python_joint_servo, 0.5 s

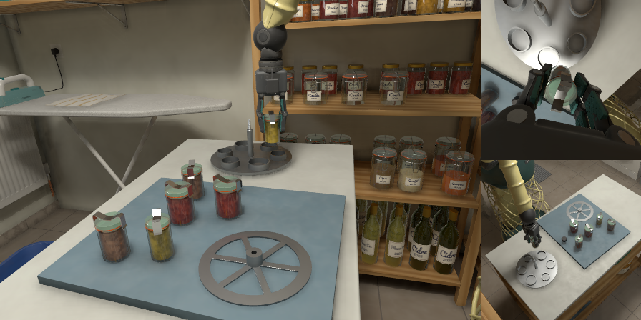R joints 146 13 -20 119 3 -25 60, 592 -449 144, 1 1 -100, -100 -5 -1, 42. Torso joints 628. Base. Camera 614 481 410, 7 -93 -37, -100 -6 -6
arm.servo_j([2.554, 0.226, -0.350, 2.084, 0.054, -0.430, 1.054])
arm.gripper.move(0.042)
torso.move(0.628)
base.move(0.000, 0.000, 0.000)

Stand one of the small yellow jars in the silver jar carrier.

arm.servo_j([2.527, 0.284, -0.451, 2.045, 0.116, -0.427, 1.141])
arm.gripper.move(0.033)
